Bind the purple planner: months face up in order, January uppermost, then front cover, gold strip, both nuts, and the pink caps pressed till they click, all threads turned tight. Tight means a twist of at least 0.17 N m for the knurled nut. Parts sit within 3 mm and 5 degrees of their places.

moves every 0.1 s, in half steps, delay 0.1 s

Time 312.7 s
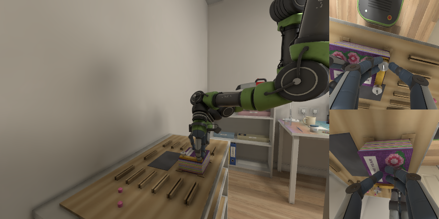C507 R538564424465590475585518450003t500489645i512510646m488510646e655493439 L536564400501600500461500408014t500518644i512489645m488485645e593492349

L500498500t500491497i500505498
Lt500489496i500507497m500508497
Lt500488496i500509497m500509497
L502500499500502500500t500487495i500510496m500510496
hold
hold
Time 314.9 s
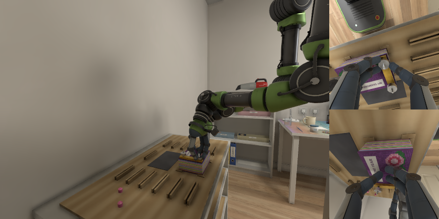C507 R538564424465590474585518450004t500489645i512510647m488510646e655493439 L535564401500600500422500437017t500519644i512485646m488486645e598493343

hold
Ri500516505 L500500500500490500500
L500502500500472500500m500501499
L500502500500454500500
L500502500500446500500
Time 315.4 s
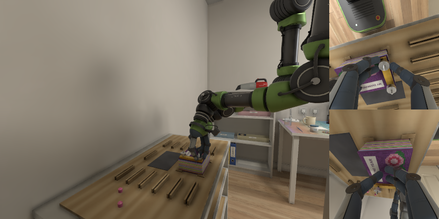C507 R538564424465590475585518450003t500489645i512510647m488510646e655493439 L536564400500600500426500433021t500521644i512483646m488483646e598493343

L498500501500454500500t500502501m500499501
L500500500500472500500t500498500i500503499m500502500
Lt500487495i500511496m500510497
L500500500500500500500t500475489i500520492m500519493
Lt500474487i500520491m500521491
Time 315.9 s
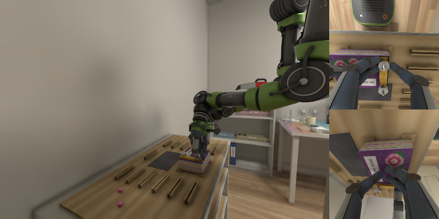C507 R538564424465590474585518450003t500489645i512510647m488510646e655493439 L536564400500600500447500415017t500519644i512486645m488484645e595493347

L500500500500504500500t500481492i500516494m500515494
L500500500500508500500t500480491i500517493m500516494
L500500500498512501500t500477488i500520491m500518492
L502500499498514501500t500474486i500522489m500520490
hold
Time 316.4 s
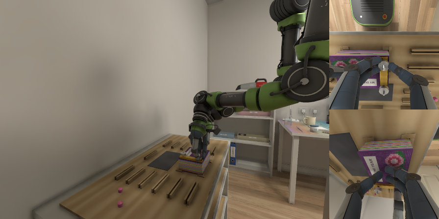C507 R538564424465590474585518450003t500489645i512510647m488510646e655493439 L536564400501600500444501417014t500517643i512486645m488486645e595493346

Li500523489m500519491
Lt500474487i500520491m500522490
hold
hold
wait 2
L500500500500512500500
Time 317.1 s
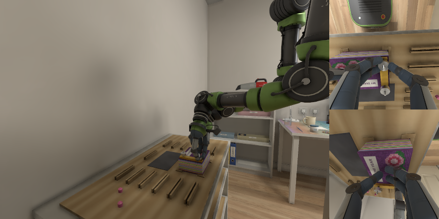C507 R538564424465590474585518450003t500489645i512510647m488510646e655493439 L536564400500600500441500419012t500517643i512489644m488486645e596493346

L500500500500524500500
L500500500500532500500
L500500500500536500500
L500500500500536500500
L502500499500534500500
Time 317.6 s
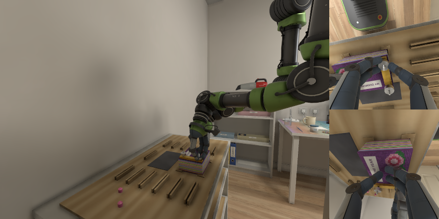C507 R538564424465590474585518450003t500489645i512510647m488510646e655493439 L536564400501600500428500431013t500517643i512488645m488487645e597493344

L502500499i500522489m500520490
hold
L504500498500506500500
hold
hold
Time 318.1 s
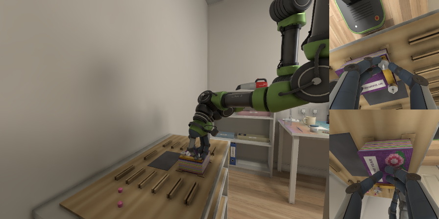C507 R538564424465590474585518450004t500489645i512510647m488510646e655493439 L535564400501600500420501440013t500517643i512486645m488488645e598493342

Li500525488m500519491
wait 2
Lt500486494i500513495m500510496
Lt500499500i500501500m500500501
Lt500501500i500499500m500499500
Lt500502500i500498500m500498499
Lm500499499
hold
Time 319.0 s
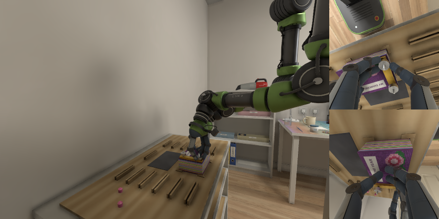C507 R538564424465590474585518450003t500489645i512510647m488510646e655493439 L536564400501600500420501440019t500520644i512485645m488484645e598493342

L500502500500488500500i500499500
L500500500500468500500m500501499
L500500500498450501500t500499499i500498500m500502499
L500500500498440501500
L500500500498448501500t500503501i500497501m500498501
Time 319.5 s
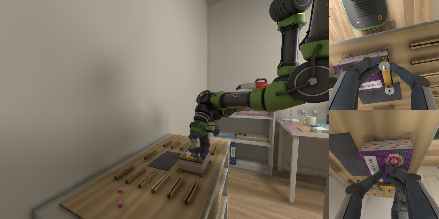C507 R538564424465590475585518450003t500489645i512510647m488510646e655493439 L536564400501600500432500426019t500520643i512484645m488483645e597493344

L500500500500468500500t500497500i500503500m500502500
Lt500489497i500510497m500509497
L500500500500498500500t500480492i500517494m500516494
L500500500500502500500t500478490i500517493m500518493
L500500500500506500500t500482492i500513495m500515494
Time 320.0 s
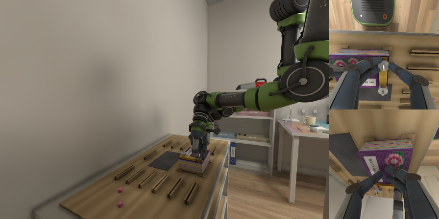C507 R538564424465590475585518450003t500489645i512510646m488510646e655493439 L536564400500600500447500415013t500517643i512488644m488486645e595493347

L502500499500508500500
L500498500500512500500m500514495
L500498500500512500500
Lt500481492i500514495m500516494
Lt500478490i500516493m500518492
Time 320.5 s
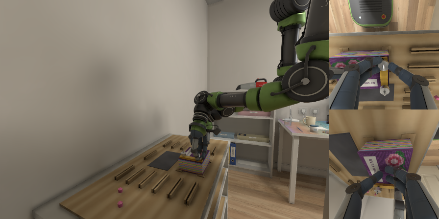C507 R538564424465590474585518450003t500489645i512510646m488510646e655493439 L536564400501600500442500419013t500517643i512488644m488486645e595493346

Lt500475488i500519492m500520491
Lt500474487i500520491m500522490
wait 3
L502500499500512500500
L502500499500524500500
L500500500500534500500
L500500500498536501500
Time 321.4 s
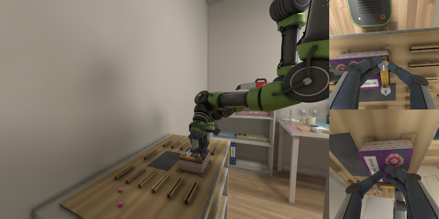C507 R538564424465590474585518450003t500489645i512510646m488510646e655493439 L536564400501600500437501422012t500516643i512488645m488486645e596493345

L502500499498536501500
Ri500516506 L502500499498532501500
L502500499500524500500
Li500522489m500520490
hold
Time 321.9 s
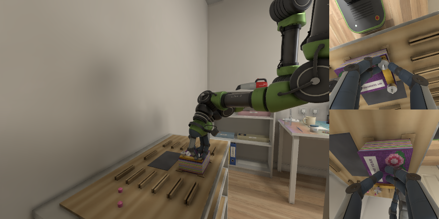C507 R538564424465590474585518450003t500489645i512510647m488510646e655493439 L535564400500600500421500438013t500517643i512486646m488488645e598493342

hold
Li500524488m500518491
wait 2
Lt500486494i500513495m500510496
Ri500516505 L505502498500502500500t500499500i500501500m500501500
Lt500501500i500499500m500499500
Lt500502500i500498500m500498500
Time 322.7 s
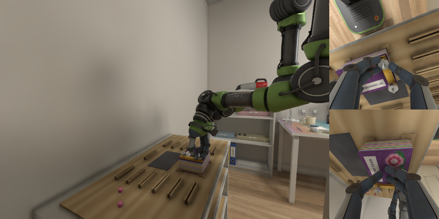C507 R538564424465590474585518450003t500489645i512510647m488510646e655493439 L535564401500600500420500441016t500518644i512485646m488487646e598493342

hold
L503500497
L501488497m500501499
L500472500
L491452504500492500500t500499499
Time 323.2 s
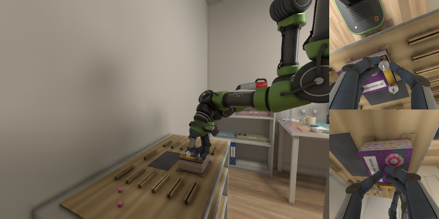C507 R538564424465590474585518450003t500489645i512510647m488510646e655493439 L536563400501600500419500441020t500520643i512483646m488484646e599493341

L484442509500480500500t500498500i500498500m500501499
L469456519500460500500t500500501i500496501m500496501
L457478526500442500500t500502502m500494501
L445498529500430500500t500503502
L443504530498428501500i500498500m500496501
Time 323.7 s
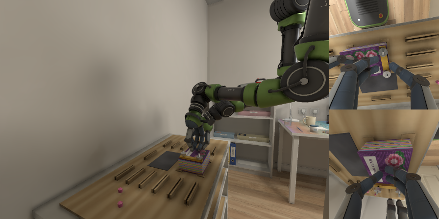C507 R538564424465590475585519450003t500489645i512510647m488510646e655493439 L530555403500600500436500423023t500520644i512480646m488481646e595493347

L449504528498436501500
L460502523498448501500t500501500i500499500
L474502514500464500500
L485500507500480500500
L495500502
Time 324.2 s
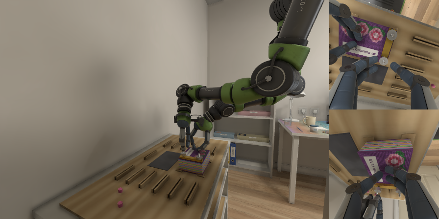C507 R538564424465590474585518450004t500489645i512510647m488510646e655493439 L521556408500600500472500404027t500522645i512479646m488479646e582490360

L498500501500498500500
hold
hold
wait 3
L502504499500492500500t500498500i500501500m500501500
L502510499500482500500t500495499i500504499m500504499
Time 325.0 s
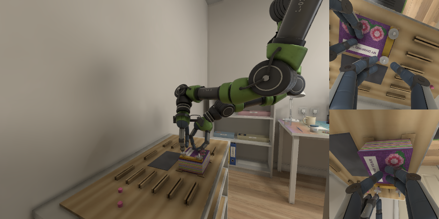C507 R538564424465590474585518450003t500489645i512510647m488510646e655493439 L520556409500600500474500403027t500522645i512479646m488479646e581489361

L500522500500468500500t500499500i500501500m500502500
L500530500500460500500t500496499i500504499m500504499
L499532498500462500500t500500501i500500501m500500501
L500526500t500496499i500503499m500503499
L502516499502530499500t500500501i500500501m500500501
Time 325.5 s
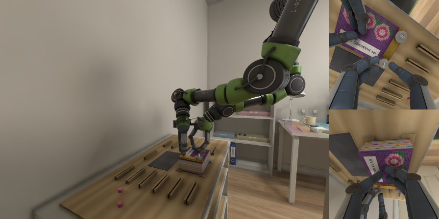C507 R538564424465590474585518450004t500489645i512510647m488510646e655493439 L520561409500600500497500400020t500519645i512481646m488482646e578488364

L500508500502588499500t500497499i500502499m500502499
L499502498502630499500t500493498i500505499m500505499
L497500499501644502500t500489496i500507498m500507498
L498498501501648502500
L500498500501648502500i500505499m500507498
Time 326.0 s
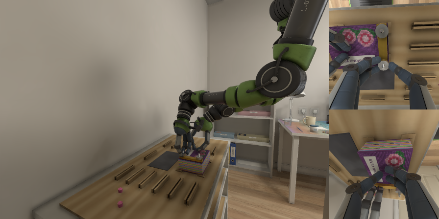C507 R538564424465590475585518450003t500489645i512510646m488510646e655493439 L520563408501600500433501426015t500517645i512485645m488485646e585490358

L500498500501650502500t500491497
L500498500503646501500t500492497i500504499m500506498
L501498502503636503500t500493498i500502499m500504499
L501498502503624503500t500495498i500501499m500503499
L498498501503588503500t500497499i500501500m500501500
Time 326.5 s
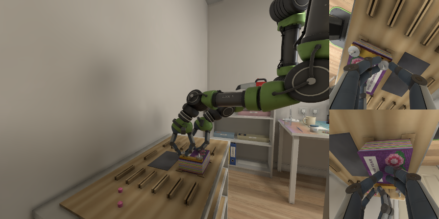C507 R538564424465590474585518450003t500489645i512510646m488510646e655493439 L520563409502600499403502523015t500517645i512486646m488485646e595493345

L500498500502516504500t500499500i500501500
L500498500501450502500t500501500i500499500m500499500
L502500499500400500500t500502500i500498500m500498500
L502500499500374500500
L502500499498358501500
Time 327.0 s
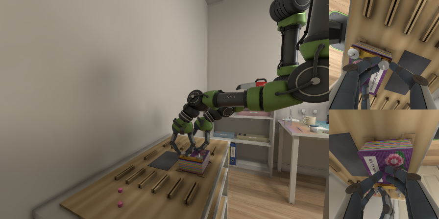C507 R538564424465590474585518450003t500489645i512510646m488510646e655493439 L520563408501600500401501512020t500520645i512484646m488483646e596493344

L500498500499352503500
L500498500498352501500
L501498502498352501500t500500501i500498500m500499500
L503498501497352499500t500499500
Ri500517506 L503498501497352499500t500500501i500499500m500501500
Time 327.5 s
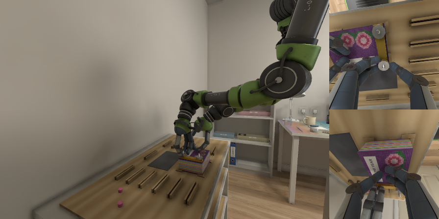C507 R538564424465590474585518450003t500489645i512510646m488510646e655493439 L520563408500600501443501418021t500520645i512482646m488482646e586491356

L503498501499414498500t500499500m500501500
L500500500499508498500t500495498i500503499m500504499
L500500500499592498500t500491496i500506498m500506498
L499500498500634500500t500489496i500507498m500507498
L499500498500646500500
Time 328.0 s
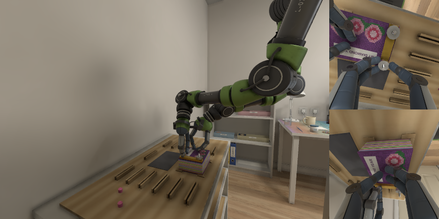C507 R538564424465590474585518450003t500489645i512510647m488510646e655493439 L520563408501600500459500409016t500518644i512485645m488485646e581489361

L500498500501650502500
L500498500501650502500m500506498
L501498502503650501500i500504499
L500498500503642501500
L501498502503628503500
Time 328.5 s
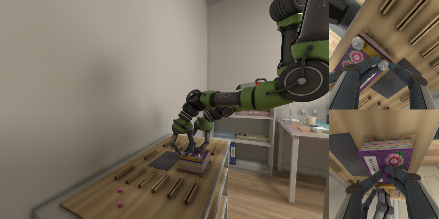C507 R538564424465590474585518450003t500489645i512510647m488510646e655493439 L520563408502600499400502495015t500517644i512486645m488485646e593493348

L501498502503610503500t500494499i500502500m500504499
L500498500503546503500t500498500i500501500m500501500
Ri500517505 L500498500501476502500t500501500i500499500m500499500
L502500499500416500500t500502500i500498500m500498500
L502500499500382500500t500501499
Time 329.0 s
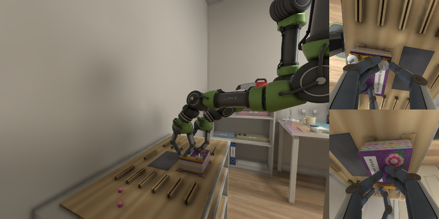C507 R538564424465590475585518450003t500489645i512510647m488510646e655493439 L520563408501600500406501535018t500519645i512485645m488484646e597493343

L502500499500364500500
L500498500499356503500
L501498502499352503500
L501498502498352501500
L503498501497352499500t500501501i500499501
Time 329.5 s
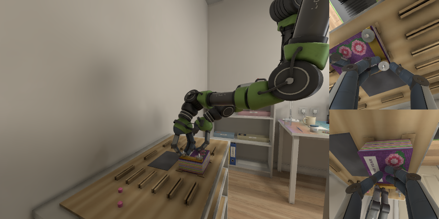C507 R538564424465590475585518450004t500489645i512510647m488510646e655493439 L520563408500600501421501439020t500520644i512484645m488483646e590492352

L503498501497352499500t500497499i500502500m500503499
L500498500497382499500t500492498i500505499m500506498
Ri500516505 L500498500499468498500t500491497i500507498m500508498
L500500500499560498500
L500500500500622500500t500495499i500503499m500505499
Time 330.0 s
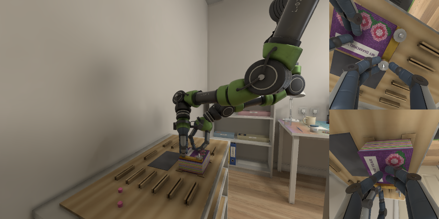C507 R538564424465590474585518450004t500489645i512511646m488510646e655493439 L520563408500600500483500401016t500518644i512485646m488485646e579488363

L499500498500644500500
L499498498500650500500t500494498i500503499
L499500498501650502500t500492498i500504499m500505499
L500500500503650501500t500492497i500505498m500505498
Ri500516506 L500500500503646501500t500493498i500504499
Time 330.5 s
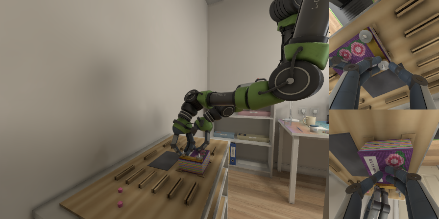C507 R538564424465590474585518450004t500489645i512510646m488510646e655493439 L520563408502600500406501465015t500518644i512486645m488485646e590492352

L500498500503634503500m500505499
L500498500503622503500t500494498m500504499
L498498501504594505500i500503499
L498498501503556503500t500495498i500502499m500503499
Lt500496499i500502500m500502499
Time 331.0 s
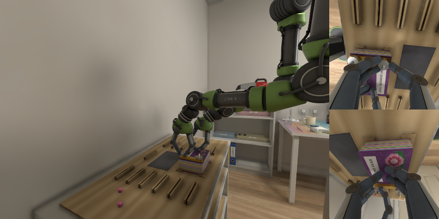C507 R538564424465590474585518450003t500489645i512510647m488510646e655493439 L520563409501600500414501551015t500518645i512486646m488486646e597493343

hold
Lm500503499
Li500503499
L500500500500482500500t500498499i500501499m500502499
L502500499498446501500t500500499i500500499m500501500
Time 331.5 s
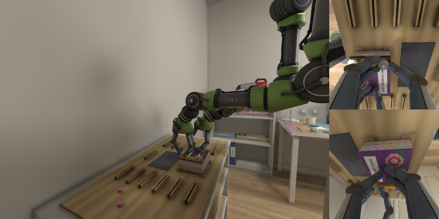C507 R538564424465590474585518450003t500489645i512510647m488510646e655493439 L520563409501600500417500556016t500518645i512485646m488485646e598493342

L502500499498414501500t500502500i500498500m500498500
L502500499498386501500t500502500i500497500m500497500
L501500497500370500500
L502500499500358500500
L500498500498354501500
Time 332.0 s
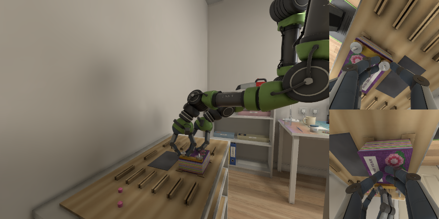C507 R538564424465590475585518450003t500489645i512510647m488510646e655493439 L520563408501600500401501487021t500521645i512483646m488482646e595493346

Ri500516505 L501498502498352501500
L501498502498352501500t500499501i500499501
L503498503497352499500t500499500i500501500m500501500
L503498501497358499500t500496499i500503499m500504499
L502498499497430499500t500492497i500507498m500507498
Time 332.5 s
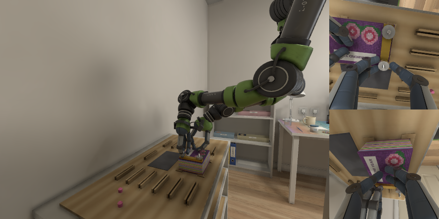C507 R538564424465590474585518450003t500489645i512510647m488510646e655493439 L521563408500600501466501406021t500520645i512482646m488482646e583490359

L500500500499526498500t500491497i500507498m500508498
L500500500501604497500
L499500498502638499500t500494498
L499500498500646500500t500493498
L498500501501648502500t500492498m500507498
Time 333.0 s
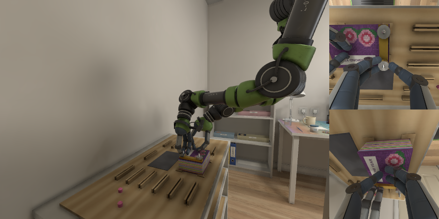C507 R538564424465590474585518450003t500489645i512510646m488510646e655493439 L520563408501600501436501423016t500518644i512486645m488484646e584490358

L498500501501648502500i500504499
L498500501503648501500
L501500502503638501500
L501500502503626503500
L499500503503598503500t500495499i500502500m500504499
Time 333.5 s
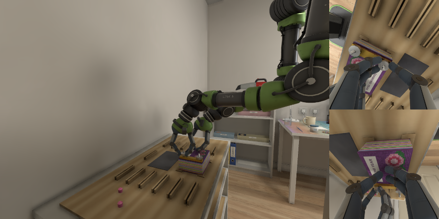C507 R538564424465590475585518450003t500489645i512510646m488510646e655493439 L520563408502600499402502519016t500518645i512487645m488485646e595493345

L501500502503532503500t500498500i500501500m500501500
L503500501503462501500t500501500i500499500m500499500
L504500500502408499500t500502500i500498500m500498500
L503500501500376500500
L500500500498362501500
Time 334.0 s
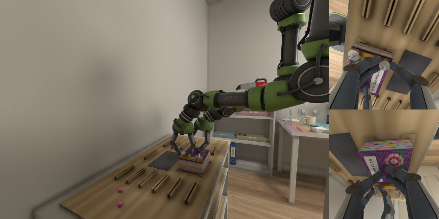C507 R538564424465590475585518450003t500489645i512510646m488510646e655493439 L520563408501600500401501516020t500521645i512485646m488483646e597493343

L500498500498354501500
L500498500498352501500t500499499
L501498502498352501500i500499500m500499500
Ri500516506 L501500502498352501500t500499500i500497500
L503500501499352498500t500499501i500498501
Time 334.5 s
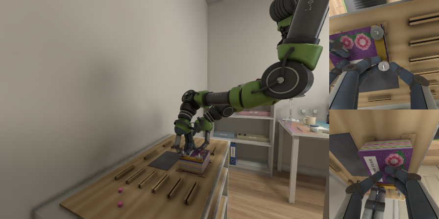C507 R538564424465590474585518450003t500489645i512510646m488510646e655493439 L521563408500600501439501421021t500520644i512484646m488481646e587491356

L502498499499396498500t500497501i500501501m500503500
L502498499499488498500t500496500
L499500498499576498500t500497499i500503499m500503499
L500500500500628500500t500495498i500504498m500506498
L499500498500644500500t500497499i500502499m500503499
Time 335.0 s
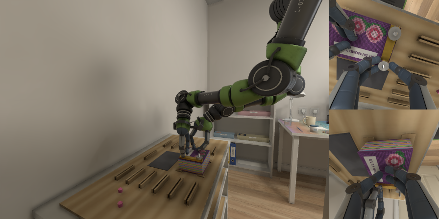C507 R538564424465590474585518450003t500489645i512510647m488510646e655493439 L521563408501600501462501407018t500518645i512484646m488483646e581489361

L500498500501648502500t500496498i500502499m500504499
L498498501501648502500t500494498i500503499m500504499
Ri500517505 L498498501503648501500t500493498m500505499
L498498501503642501500m500504499
L499498503503630503500t500494498
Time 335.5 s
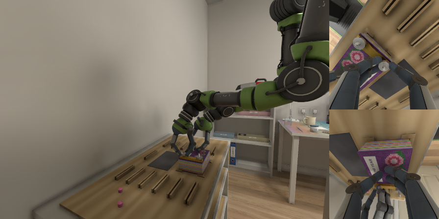C507 R538564424465590475585518450003t500489645i512510647m488510646e655493439 L520563408502600499400502491016t500518645i512487645m488484646e593493348

L500498504503616503500t500495498i500501500m500503499
L501498502503560503500t500498499m500501499
L501498502503488501500t500501500i500499500m500499500
L504500500502426499500t500502500i500498500m500498500
L504500500500386500500t500502500i500497500m500498500
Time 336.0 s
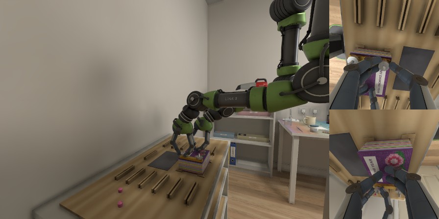C507 R538564424465590475585518450003t500489645i512510646m488510646e655493439 L520563408501600500407501538018t500520645i512486645m488483646e598493343

L502500499500366500500
L500498500498356501500
L500498500498352501500
L501498502498352501500i500499500m500499500
L501500502498352501500i500498501m500499500
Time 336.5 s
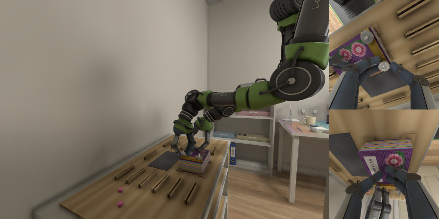C507 R538564424465590474585518450003t500489645i512510646m488510646e655493439 L521563408501600501418501442022t500521645i512483646m488481646e590492351

L503500503497352499500t500497499i500501500m500503499
L503498501497368499500t500493498i500504499m500506498
L502498499499450498500t500498500i500502500m500503500
L499500498499544498500t500502501i500498501m500499501
L499500498499614498500t500499500i500500501m500502500
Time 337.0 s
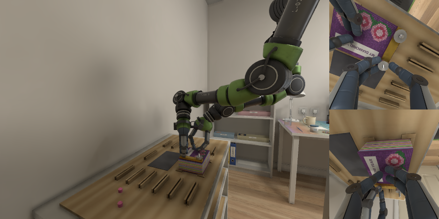C507 R538564424465590474585518450004t500489645i512511647m488510646e655493439 L521563408500600500485500401018t500519645i512485646m488482646e579488363

L501500497500640500500t500494498i500504499m500505498
L499498498501648502500t500489496i500508497m500508497
L500498500503648501500
L498498501503648501500i500504499m500507498
L499498503503646501500t500491497i500502500
